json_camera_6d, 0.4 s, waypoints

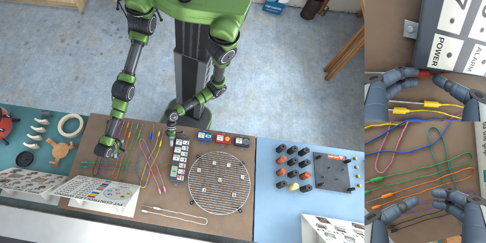R -398 191 1488, 0 41 91, -41 83 -37, 22, tips 0 -20 130, 12 19 131, -12 19 131. L -69 134 1616, 0 50 86, -4 86 -50, 23, tips 0 21 130, 12 -19 131, -12 -20 131. Base. Camera 2389, 0 -41 -91
{"right": {"position": [-0.398, 0.191, 1.488], "rotation": [0.910, 0.377, -0.173, -0.415, 0.832, -0.369], "gripper": 0.022, "thumb": [0.000, -0.020, 0.130], "index": [0.012, 0.019, 0.131], "middle": [-0.012, 0.019, 0.131]}, "left": {"position": [-0.069, 0.134, 1.616], "rotation": [0.999, 0.031, -0.021, -0.038, 0.863, -0.505], "gripper": 0.023, "thumb": [0.000, 0.021, 0.130], "index": [0.012, -0.019, 0.131], "middle": [-0.012, -0.020, 0.131]}, "base": [0.000, 0.000, 0.000]}

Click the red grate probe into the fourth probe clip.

{"right": {"position": [-0.398, 0.190, 1.488], "rotation": [0.910, 0.377, -0.172, -0.415, 0.832, -0.369], "gripper": 0.022, "thumb": [0.000, -0.020, 0.130], "index": [0.012, 0.019, 0.131], "middle": [-0.012, 0.019, 0.131]}, "left": {"position": [-0.073, 0.136, 1.624], "rotation": [1.000, 0.024, -0.017, -0.030, 0.863, -0.504], "gripper": 0.023, "thumb": [0.000, 0.022, 0.129], "index": [0.012, -0.019, 0.130], "middle": [-0.012, -0.019, 0.131]}, "base": [0.000, 0.000, 0.000]}
